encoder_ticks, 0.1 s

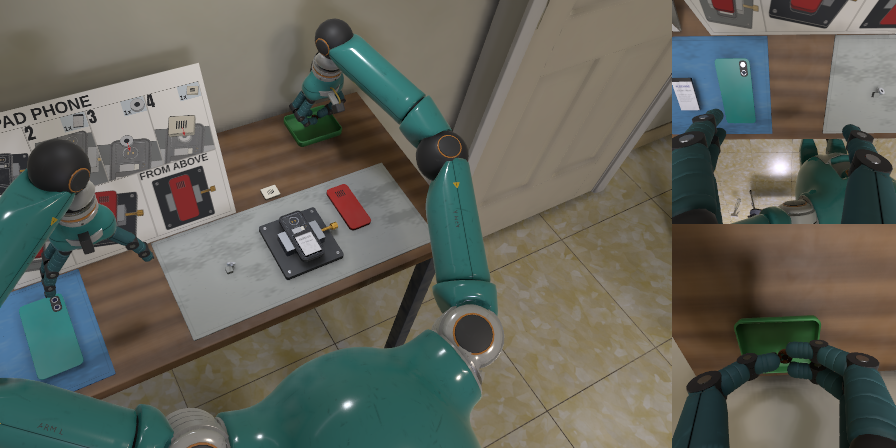R joints 141 54 -84 48 100 -96 -69, 708 -229 50, 14 2 -99, -7 100 1, 6, tips 0 -13 130, 12 10 131, -12 10 131. L joints 166 90 -87 105 -54 115 -34, 417 278 158, 0 0 -100, 0 -100 0, 126, tips 0 75 145, 12 -74 147, -12 -74 147. Torso joints 241. Base. Camera -165 240 1001, 50 -33 -80, -42 -90 10
3651,2663,1087,2592,3190,953,1263,6,0,-13,130,12,10,131,-12,10,131,3933,3076,1061,3246,1434,3356,1665,126,0,75,145,12,-74,147,-12,-74,147,241,0,0,2048

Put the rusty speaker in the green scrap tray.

3640,2659,1087,2581,3181,971,1252,0,0,-10,128,12,8,129,-12,7,130,3933,3076,1061,3246,1434,3356,1664,126,0,75,145,12,-74,147,-12,-74,147,241,0,0,2048
